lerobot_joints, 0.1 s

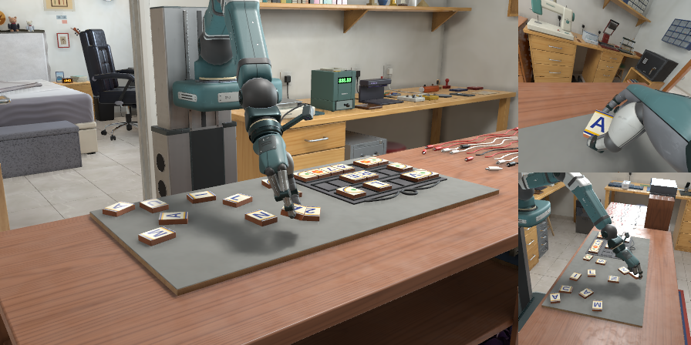R joints 24 59 77 0 30, 731 -270 72, 30 20 -93, 67 -74 6, 33, tips 15 14 124, 15 79 125, 7 45 62. Torso joints 690. Base. Camera 1416 -849 384, -78 57 -27, 59 81 -1
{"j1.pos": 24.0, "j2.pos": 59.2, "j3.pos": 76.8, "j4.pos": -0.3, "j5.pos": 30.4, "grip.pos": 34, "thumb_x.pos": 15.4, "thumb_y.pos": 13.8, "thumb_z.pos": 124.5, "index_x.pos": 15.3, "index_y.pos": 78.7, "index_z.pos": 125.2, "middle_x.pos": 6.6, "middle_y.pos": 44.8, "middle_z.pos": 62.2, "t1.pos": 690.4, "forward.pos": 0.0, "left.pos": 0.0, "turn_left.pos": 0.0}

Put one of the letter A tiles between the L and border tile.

{"j1.pos": 18.7, "j2.pos": 55.3, "j3.pos": 83.3, "j4.pos": -1.2, "j5.pos": 25.1, "grip.pos": 18, "thumb_x.pos": 16.5, "thumb_y.pos": 35.0, "thumb_z.pos": 121.2, "index_x.pos": 17.1, "index_y.pos": 59.2, "index_z.pos": 122.2, "middle_x.pos": 6.6, "middle_y.pos": 44.3, "middle_z.pos": 62.9, "t1.pos": 690.4, "forward.pos": 0.0, "left.pos": 0.0, "turn_left.pos": 0.0}
